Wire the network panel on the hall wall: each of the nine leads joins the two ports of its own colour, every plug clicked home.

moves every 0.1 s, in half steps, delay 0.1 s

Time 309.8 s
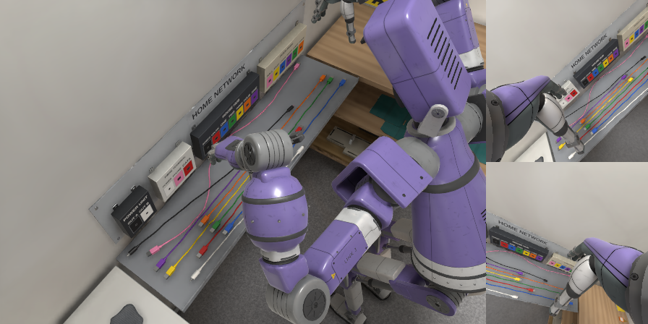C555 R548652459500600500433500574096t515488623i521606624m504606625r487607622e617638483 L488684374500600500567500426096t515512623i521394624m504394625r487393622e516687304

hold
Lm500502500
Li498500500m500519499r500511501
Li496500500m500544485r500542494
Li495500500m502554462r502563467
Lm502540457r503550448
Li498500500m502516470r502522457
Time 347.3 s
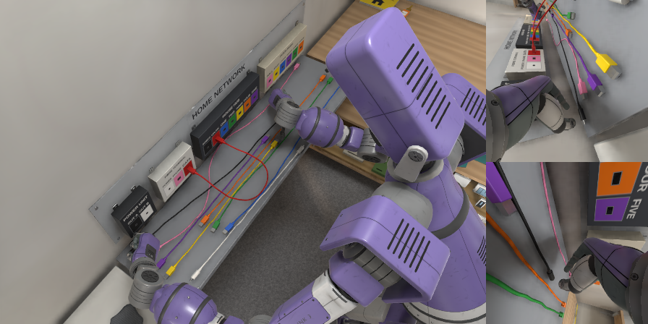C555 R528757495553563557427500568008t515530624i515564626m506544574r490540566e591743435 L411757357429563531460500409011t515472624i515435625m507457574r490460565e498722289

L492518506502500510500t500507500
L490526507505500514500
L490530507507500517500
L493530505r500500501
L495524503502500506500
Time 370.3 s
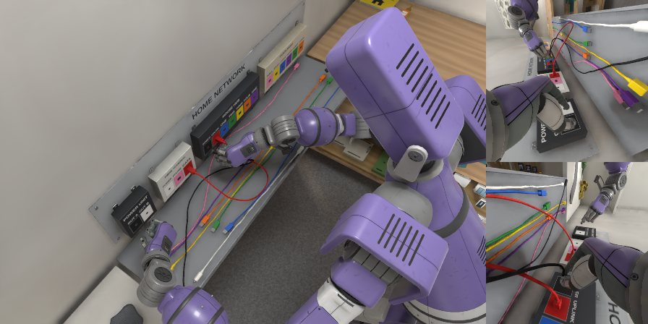C555 R471738426430553549443500418002t515536624i516561625m506545563r490543557e583731448 L425738360431553548443500418012t515472624i515434626m507456575r490460566e503719278

hold
hold
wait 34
Rt501506498m500500501
hold
hold
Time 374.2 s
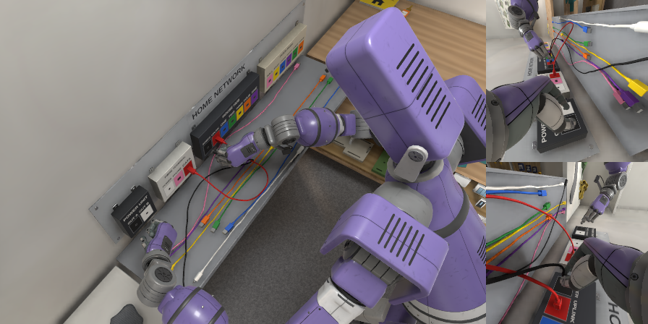C555 R471738426430553549443500418001t515537624i516561625m506545564r490543557e583731448 L425738360431553548443500418012t515472624i515434626m507456575r490460566e503719278

hold
hold
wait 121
R495500503499502498500
R490500507497506495500
R487500509495508493500
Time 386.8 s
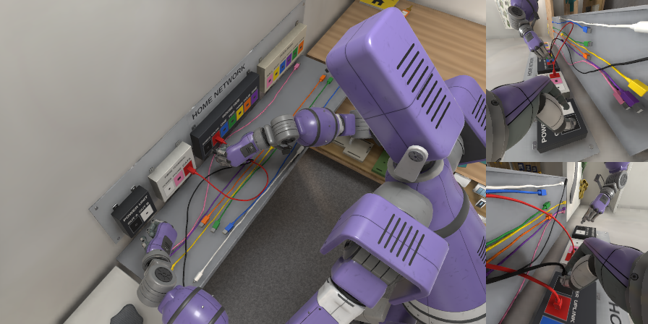C555 R471738426431554549442500419001t515537624i515561625m506545565r490543557e583731448 L425738360430553548443500418012t515472624i515434626m507456575r490460566e503719278

R487500509495508493500
R489500508497506495500
R490498507
R490500507499502498500
R492500506
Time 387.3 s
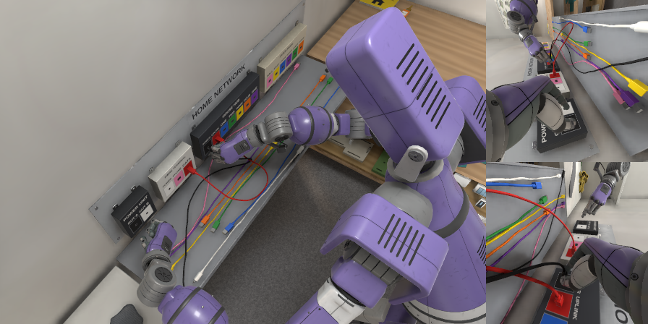C555 R468738428436558551438500422001t515537624i515561625m506545565r490543557e579730446 L425738360431553548443500418012t515472624i515434626m507456575r490460566e503719278

hold
Ri501495499
Rt500507498i501493499
Rt500508497i501492498m500500499r500500499
Rt500509497i501490497
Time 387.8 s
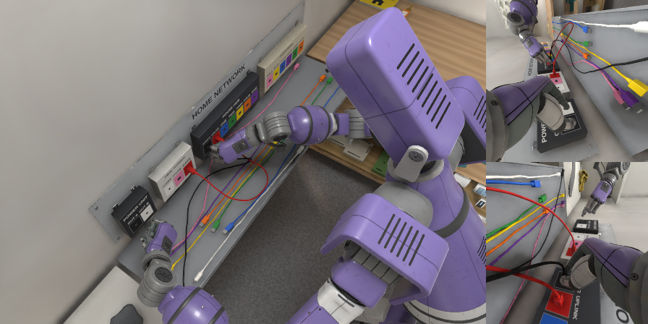C555 R467738429437558551438500422000t515538624i516561625m506545565r490543557e578730446 L425738360430553548443500418012t515472624i515434626m507456575r490460566e503719278

Rt501511496i502489496m500500498
Rt501512495i502488496r500500499
hold
Rt501512496
hold
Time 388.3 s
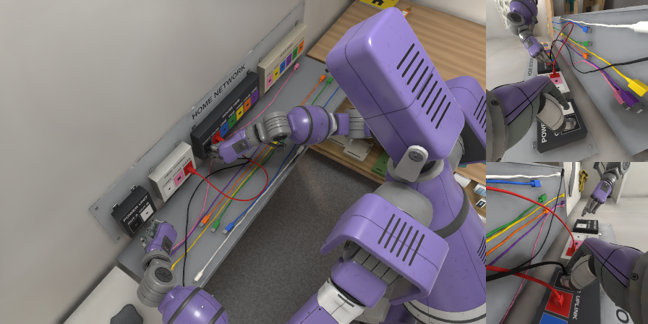C555 R467738429437558551438500422000t515538623i516560625m506545563r490543556e578730446 L425738360430553548443500418012t515472624i515434626m507456575r490460566e503719278

hold
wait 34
R496500505t503514495i502488496
R493500507t503515494i502487495
R490500510i502486495
R488500511
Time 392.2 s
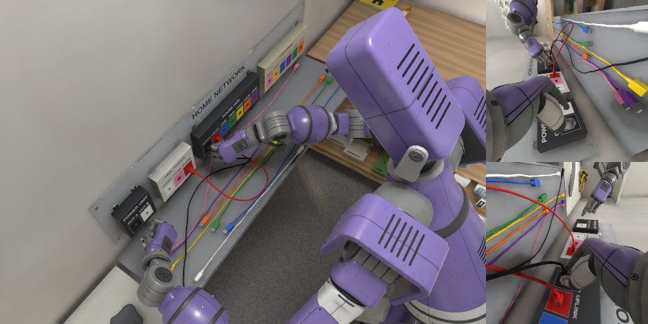C555 R467738429437558551438500422000t516538623i516560625m506545563r490543556e578730447 L425738360430553548443500418012t515472624i515434626m507456575r490460566e503719278

R489502512
R488502514
Rt499514495
hold
hold
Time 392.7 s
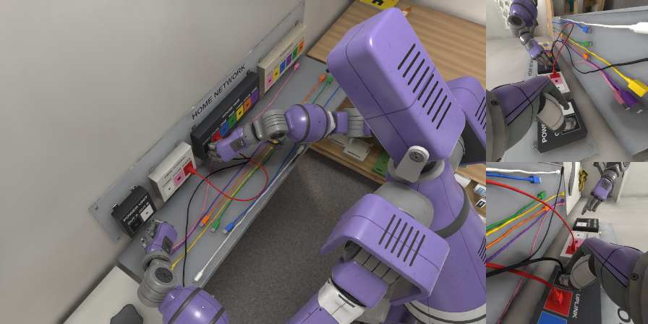C555 R465738430436559550438500422000t518539623i516560625m506545563r490543556e577729447 L425738360430553548443500418012t515472624i515434626m507456575r490460566e503719278

R497502507
hold
Rt497514495
R495500506
hold
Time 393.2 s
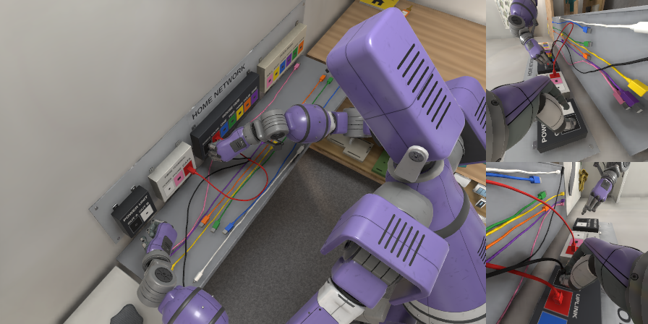C555 R466738430436558550438500422000t517539623i516560625m506545563r490543556e577729447 L425738360430553548443500418012t515472624i515434626m507456575r490460566e503719278

hold
hold
hold
hold
hold
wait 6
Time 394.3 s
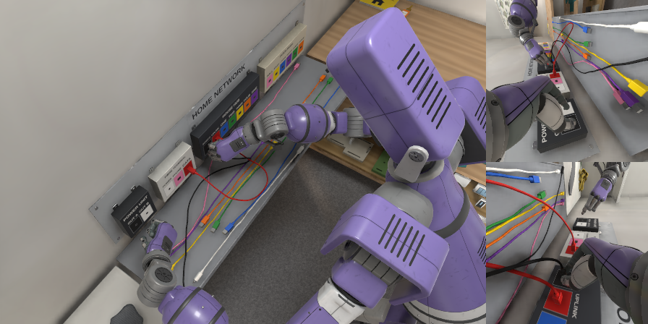C555 R465738430436558550438500422000t514539623i516560625m506545563r490543556e577729447 L425738360430553548443500418012t515472624i515434626m507456575r490460566e503719278

hold
hold
Rt502512495
hold
hold
hold
hold
hold
hold
R498504504
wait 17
R501502502t502508497i502490497
R503502498t500502499i500497499
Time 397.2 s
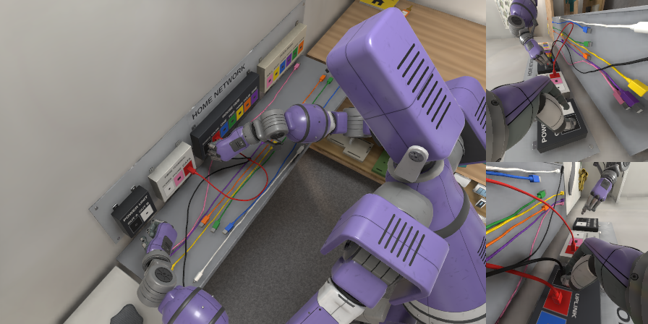C555 R465738430436558551438500422000t515540623i516560625m506545563r490543556e577729447 L425738360430553548443500418012t515472624i515434626m507456575r490460566e503719278

Rt500499500i500501500
R503502498t500499500
R510502493t501499500i500501500
R516504489
R518502487
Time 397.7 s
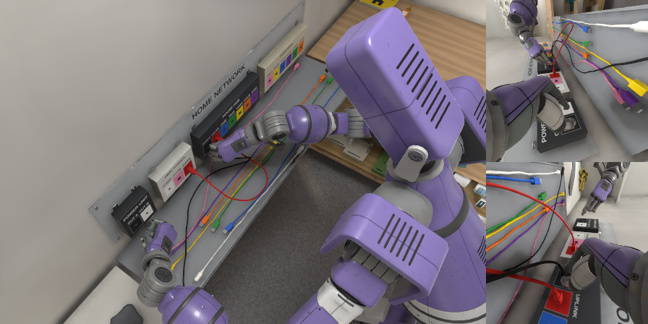C555 R467738429437558551437500422001t514537623i516562625m506545563r490543556e578729447 L425738360431553548443500418012t515472624i515434626m507456575r490460566e503719278

R515502490
hold
Rt500496501m500499505r500498504
Rt500495501m500499504r500497506
Rt500495501i499501500m500499508r500498508
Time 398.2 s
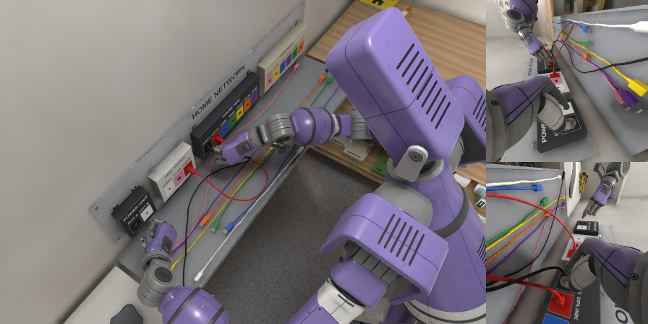C555 R469739428437558551437500422003t515535623i516562625m506544565r490541558e580731446 L425738360431553548443500418012t515472624i515434626m507456575r490460566e503719278

Rt500496501
Rm500501504r500500504
Rm500500502
Rm500500502
Rm500500502
Rm500501502
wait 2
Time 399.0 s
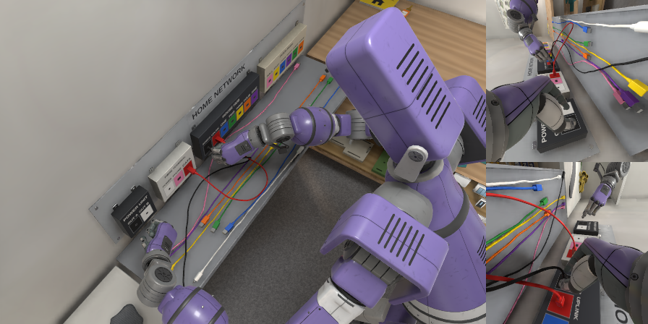C555 R469738428437558551437500422008t515530624i515563625m507544574r490540566e580731446 L425738360431553548443500418012t515472624i515434626m507456575r490460566e503719278

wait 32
R502504499500492500500t500504500i500498501
R503508498500486500500t500505500i500497501
R503506500500490500500t500505500i500495500
R500502500t500505500i501493500
Rt500505500i501494500
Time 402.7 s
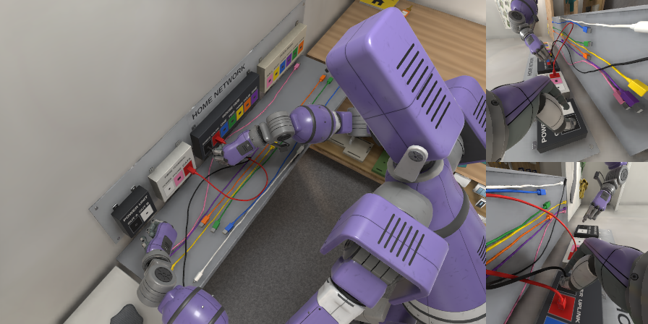C555 R470740427433558547443500418003t515535624i515560626m506544574r490540566e581730448 L425738360431553548443500418012t515472624i515434626m507456575r490460566e503719278

Rt500505500i501494500
Rt500502499i500496499
Rt501508497i502490497m500500499r500500499
R500496500t501513496i502486495m500500497r500500497
R497492500t501515496i502485495
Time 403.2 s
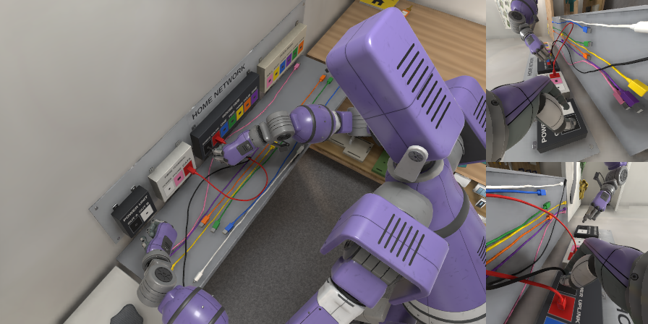C555 R469740427433558547443500418000t515537625i516555626m506544574r490540566e581730448 L425738360431553548443500418012t515472624i515434626m507456575r490460566e503719278

R494494502m500500497r500500497
R492498506t502515495i503485494m500500497r500500497
R488500511t501516494i503484494m500500497
R484500516m500500497r500500497
R484500519m500500497 L498502501
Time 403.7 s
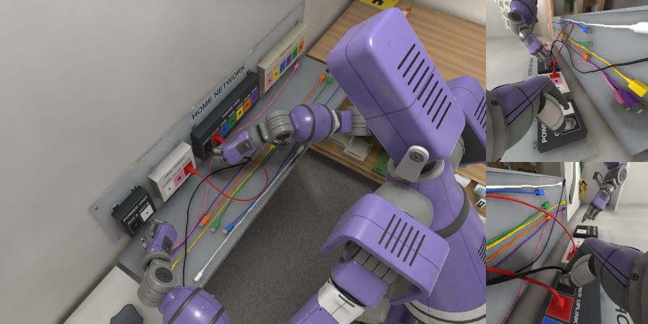C555 R469739427433559546443500418000t516538625i517554626m507544569r490540561e580729449 L425738360430553548443500418012t515472624i515434626m507456575r490460566e503719278

R484500519m500500497r500501497
R484500519
R482496520t500514495m500500497r500501498
R480496521
R480496524
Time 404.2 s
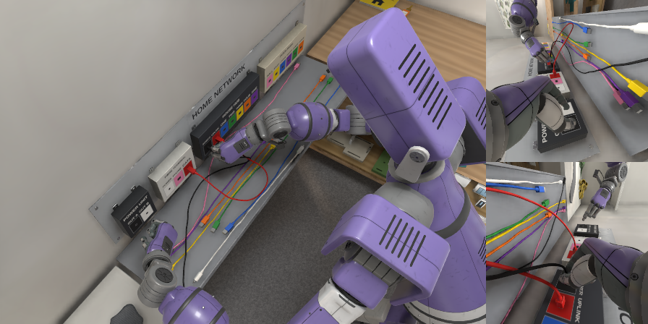C555 R467739428434559545443500418000t518540624i518553626m507544565r490541557e579728449 L425738360430553548443500418012t515472624i515434626m507456575r490460566e503719278

Rm500501499r500502499
R484496523
R488494518
R492494513
R492494513
R492494513
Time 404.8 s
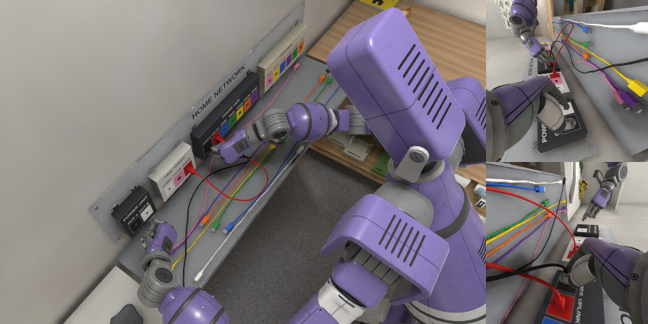C555 R467739428434559545443500418000t519540624i518552626m507545562r490543556e579728449 L425738360430553548443500418012t515472624i515434626m507456575r490460566e503719278

hold
hold
hold
hold
hold
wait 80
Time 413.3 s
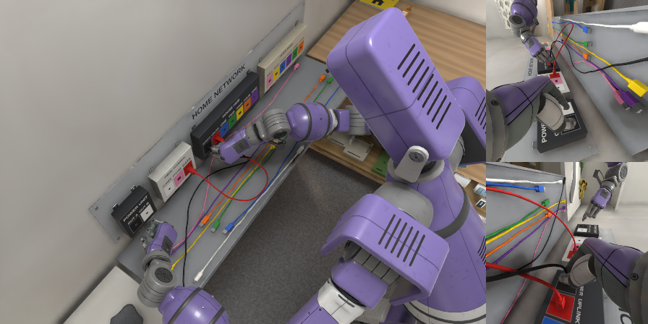C555 R467739428434559546443500418000t519540624i518552626m507545562r490543556e579728449 L425738360430553548443500418012t515472624i515434626m507456575r490460566e503719278

hold
hold
hold
hold
hold
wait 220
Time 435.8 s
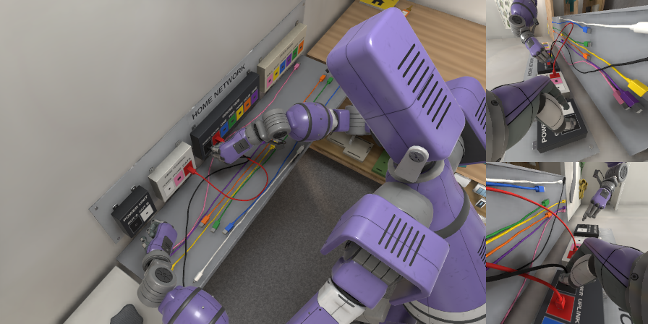C555 R467739428434559546443500418000t519540624i518552626m507545562r490543556e579728449 L425738360430553548443500418012t515472624i515434626m507456575r490460566e503719278

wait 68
R496496505500500500500 L500500500i500502499
R500498500t497510496i500491496m500500502r500499502 Lt499499500
Rt497500499i499501499m500499507r500499505 Li500501500
R500498500t497492500i498510500m500500508r500497509 L503498498t500499500
R503492498t498490500i499512500m500499508r500498508 L514488488
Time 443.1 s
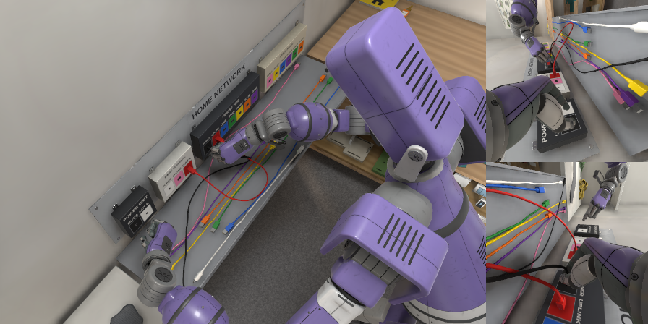C555 R467740428434560545443500418000t517539624i517553625m507544567r490542559e579728449 L425738360431553548443500418010t515471624i515436625m507456575r490460566e503718278

R508486494t497490500i498512500 L527478479500498500500
R515484490t499495500i499506500m500499503 L537470469502492499500
R518484490t500499500i500501500 L545470464502482499500
R516488491 L537478469502472499500e541464440
R511492495t500501500 L528488478500466497500e534464452
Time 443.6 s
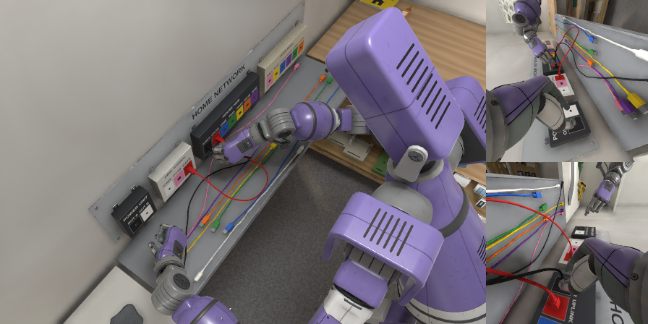C555 R470736426433559546443500418010t515529624i515564625m507543574r490540566e580728449 L433732353427553542451501413010t515471624i515436626m507456575r490460566e509714268

R508494497 L520492483500464497500
R508494497 L517494486502464499500
R508494497 L517496486502464499500
R508494497 L517496486502462496500
R509494499 L514498485502462496500
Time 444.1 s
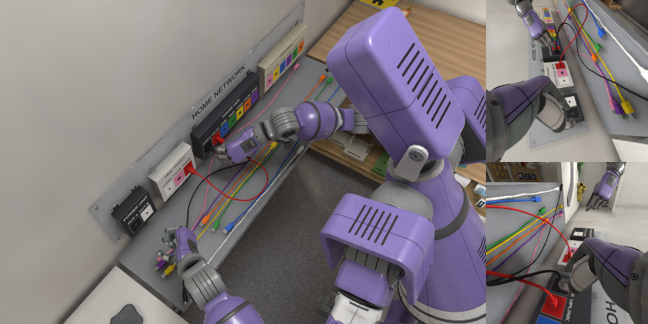C555 R473734425434559546443500418009t515530624i516564625m507543574r490540566e581728450 L439730348418555517481502402010t515471624i515436626m507456575r490460566e518711260

R509496499 L511498485502462499500
R506494498 L510500483500462497500
R508494497 L510502483500462497500
R509494499 L510504483500462497500
R509496499 L510504483500462497500
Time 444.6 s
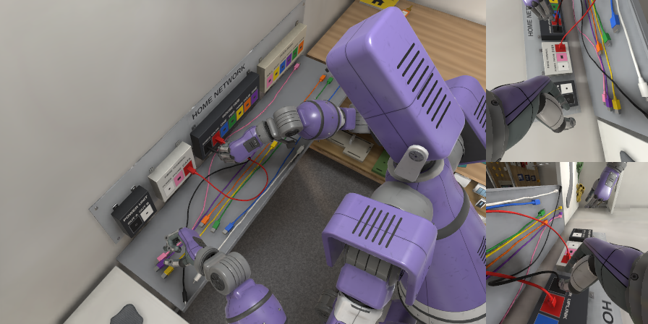C555 R475733424434559546443500418009t515530624i516564625m507543574r490540566e582728450 L442730342418557489516504401010t515471624i515436626m507456575r490460566e525727268

R507496500 L510504483500462497500
R508496497 L510506483499462498500
R508494497 L509508484499462498500
R509494499 L507508485500462497500
R507496500 L507510485500462497500
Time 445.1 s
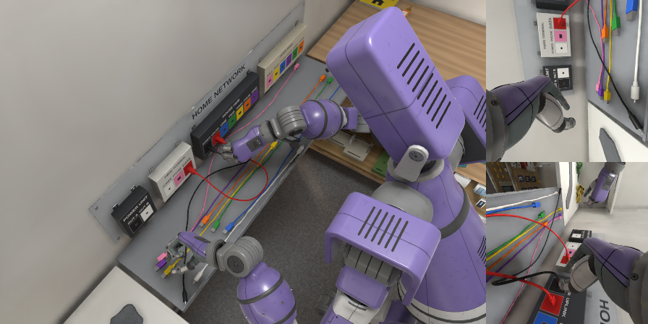C555 R477731424434559546443500418009t515530624i516564625m507543574r490540566e583728451 L445732337428559463548504413010t515471624i515436626m507456575r490460566e528737280

R509496499 L507514485500462497500
R509494499 L505516487500462497500
R509494499 L504516488500462497500
R507496500 L503518491500464497500
R507496500 L503520491500464497500
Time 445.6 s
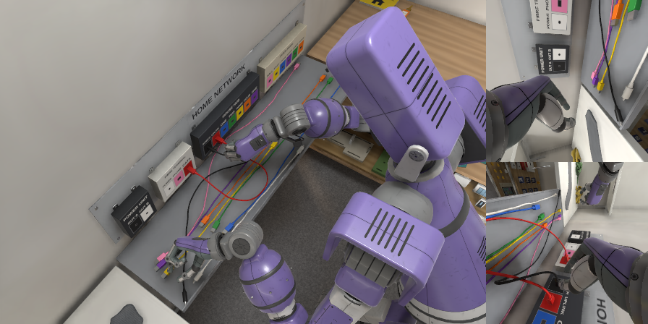C555 R479730424434559546443500418009t515530624i516564625m507543574r490540566e585728452 L447736332447561442575503434010t515471624i515436626m507456575r490460566e528744293

R509496499 L501520492502462499500
R509496499 L501522494502462499500
R509496499 L499524496500462497500
R510496500 L498524497500464497500
R512494499 L498528497500464497500
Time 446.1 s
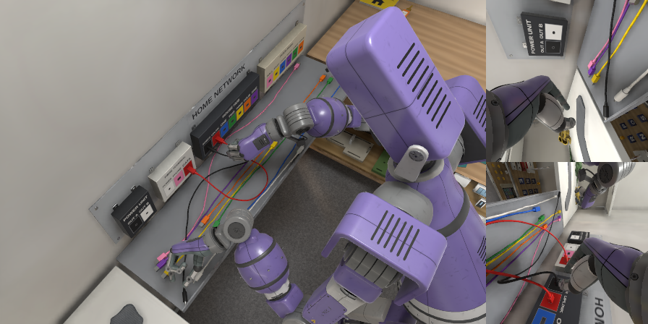C555 R482729424434559546443500418009t515530624i516564625m507543574r490540566e586728452 L448742330471563428593502464010t515471624i515436626m507456575r490460566e527747306

R512494499 L498534497500468497500
R514492500 L497542500499476498500
R517492500 L498550501499484498500
R517492500 L498546501500492500500
R512494499 L500534500
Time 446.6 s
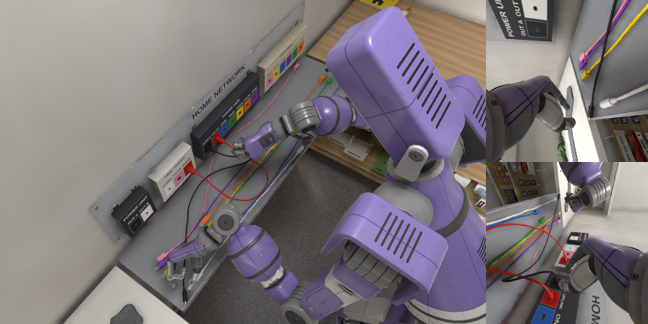C555 R485727424434559546443500418009t515530624i516564625m507543574r490540566e588728454 L448753329489563423599500486010t515471624i515436626m507456575r490460566e526748315

R507496500 L500518500
L500508500
R500500500
L500500500
L500500500t500498500i501504500
L499508508496502501500t500496500i501506500
